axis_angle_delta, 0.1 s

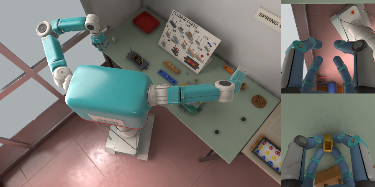R 324 -728 24, 1 1 -100, 92 -40 0, 23, tips 0 -18 124, 20 0 124, 0 18 124, -19 0 124. L 359 170 284, 0 0 -100, 18 -98 0, 33, tips 0 23 123, 23 0 123, 0 -23 123, -23 0 123. Base. Camera -332 -288 1258, 38 13 -92, 19 -98 -6

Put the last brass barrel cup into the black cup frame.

right position: 0.0 0.0 0.0; gripper: 0.7; thumb: 0.0 0.4 -0.3; index: -0.7 0.0 -0.4; middle: 0.0 -0.7 -0.5; ring: 0.7 0.0 -0.4
left position: 0.0 0.0 0.0; gripper: 3.3; thumb: 0.0 0.0 0.0; index: -0.1 0.0 0.0; middle: 0.0 0.0 0.0; ring: 0.0 0.0 0.0
base: 0.0 0.0 0.0
